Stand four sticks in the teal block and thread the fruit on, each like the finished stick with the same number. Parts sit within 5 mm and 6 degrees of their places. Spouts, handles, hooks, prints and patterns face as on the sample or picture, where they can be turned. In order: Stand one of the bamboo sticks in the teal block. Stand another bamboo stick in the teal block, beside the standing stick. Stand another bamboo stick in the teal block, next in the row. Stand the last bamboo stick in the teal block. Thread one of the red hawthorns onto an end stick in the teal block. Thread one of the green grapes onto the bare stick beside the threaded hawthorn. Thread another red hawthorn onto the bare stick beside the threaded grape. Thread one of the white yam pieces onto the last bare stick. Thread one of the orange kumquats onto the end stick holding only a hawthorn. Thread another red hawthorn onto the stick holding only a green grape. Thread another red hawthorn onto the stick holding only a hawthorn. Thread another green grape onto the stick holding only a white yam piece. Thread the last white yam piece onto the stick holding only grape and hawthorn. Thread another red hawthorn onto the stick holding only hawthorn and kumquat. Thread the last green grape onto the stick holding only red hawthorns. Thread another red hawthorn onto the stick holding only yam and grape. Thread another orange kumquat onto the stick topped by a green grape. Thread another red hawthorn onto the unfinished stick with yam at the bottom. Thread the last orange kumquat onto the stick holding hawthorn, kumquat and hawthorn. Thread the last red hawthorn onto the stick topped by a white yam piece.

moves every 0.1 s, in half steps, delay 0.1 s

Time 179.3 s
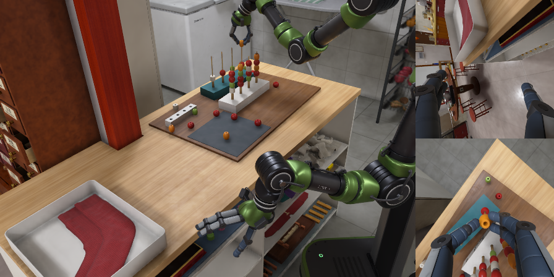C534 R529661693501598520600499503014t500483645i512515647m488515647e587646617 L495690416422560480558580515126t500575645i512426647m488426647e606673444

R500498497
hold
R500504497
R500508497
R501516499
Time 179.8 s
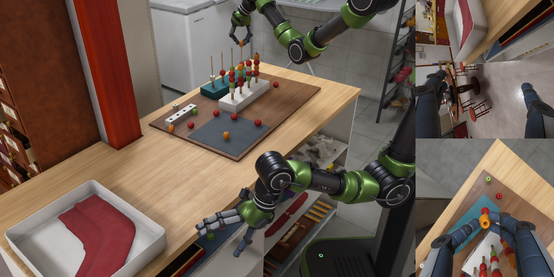C534 R528662692501598520600499503014t500483645i512515647m488515647e587646616 L495690416422560480558580515126t500575645i512426647m488426647e606673444

R501520499
R501526499
R503530497
R503538497
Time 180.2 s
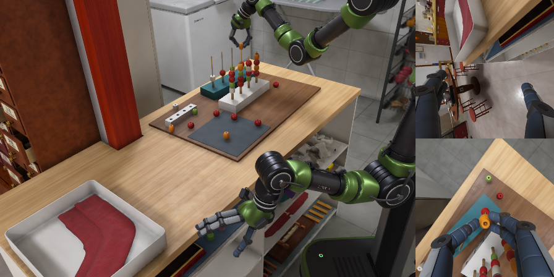C534 R528665692501598520600499503014t500483645i512515647m488515647e587647616 L495690416422560480558580515126t500575645i512426647m488426647e606673444

R503544497
R501554499
R501558499m500494498
R501556499t500508497i500494498m500493498
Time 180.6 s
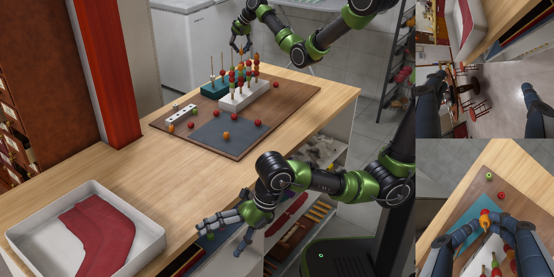C534 R528672692501598520600499503014t500483645i512515646m488515647e588649614 L495690416422560480558580515126t500575645i512426647m488426647e606673444

R503548497i500493498
R503534497
R503524497t500507498i500494498
Rt500505498i500495498m500495498
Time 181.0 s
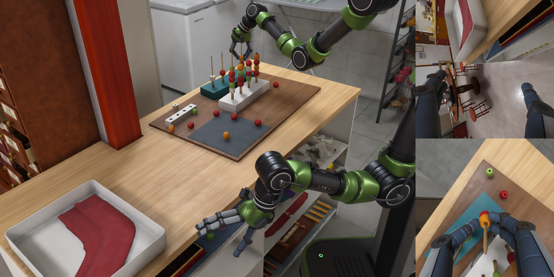C534 R528680692501598520600499503013t500484645i512515647m488514647e590651612 L495690416422560480558580515126t500575645i512426647m488426647e606673444

R501504499
R501504499t500507498m500494498
Rt500508497
Rt500509497i500494499m500493498
hold
